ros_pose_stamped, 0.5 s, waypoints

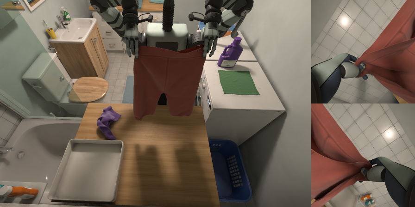R 451 -145 1440, 34 2 -94, 94 10 34, 0, tips 19 57 94, 18 70 108, 4 31 101, -11 56 102. L 444 146 1446, 35 -3 -94, -93 9 -35, 0, tips 20 -58 94, 16 -69 108, 5 -29 99, -10 -56 103. Base. Camera 983 -41 1821, -58 -2 -81, -4 100 0
right_pose: {position: {x: 0.4508, y: -0.1447, z: 1.4400}, orientation: {x: 0.660, y: 0.731, z: 0.123, w: 0.120}}
right_gripper: {position: 0.0000}
right_thumb: {thumb_x: 0.0188, thumb_y: 0.0571, thumb_z: 0.0944}
right_index: {index_x: 0.0177, index_y: 0.0697, index_z: 0.1077}
right_middle: {middle_x: 0.0042, middle_y: 0.0313, middle_z: 0.1014}
right_ring: {ring_x: -0.0109, ring_y: 0.0557, ring_z: 0.1020}
left_pose: {position: {x: 0.4441, y: 0.1456, z: 1.4460}, orientation: {x: -0.662, y: 0.728, z: -0.133, w: 0.120}}
left_gripper: {position: 0.0000}
left_thumb: {thumb_x: 0.0196, thumb_y: -0.0585, thumb_z: 0.0938}
left_index: {index_x: 0.0161, index_y: -0.0694, index_z: 0.1077}
left_middle: {middle_x: 0.0046, middle_y: -0.0287, middle_z: 0.0994}
left_ring: {ring_x: -0.0104, ring_y: -0.0558, ring_z: 0.1026}
base: {forward: 0.0000, left: 0.0000, turn_left: 0.000}

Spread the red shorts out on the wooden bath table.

right_pose: {position: {x: 0.4506, y: -0.1447, z: 1.4405}, orientation: {x: 0.660, y: 0.731, z: 0.124, w: 0.120}}
right_gripper: {position: 0.0001}
right_thumb: {thumb_x: 0.0181, thumb_y: 0.0712, thumb_z: 0.0818}
right_index: {index_x: 0.0167, index_y: 0.0554, index_z: 0.1065}
right_middle: {middle_x: 0.0050, middle_y: 0.0252, middle_z: 0.0969}
right_ring: {ring_x: -0.0109, ring_y: 0.0558, ring_z: 0.1020}
left_pose: {position: {x: 0.4440, y: 0.1455, z: 1.4463}, orientation: {x: -0.662, y: 0.728, z: -0.133, w: 0.120}}
left_thumb: {thumb_x: 0.0182, thumb_y: -0.0716, thumb_z: 0.0819}
left_index: {index_x: 0.0164, index_y: -0.0554, index_z: 0.1070}
left_middle: {middle_x: 0.0048, middle_y: -0.0264, middle_z: 0.0978}
base: {forward: -0.0001, left: 0.0000, turn_left: 0.000}
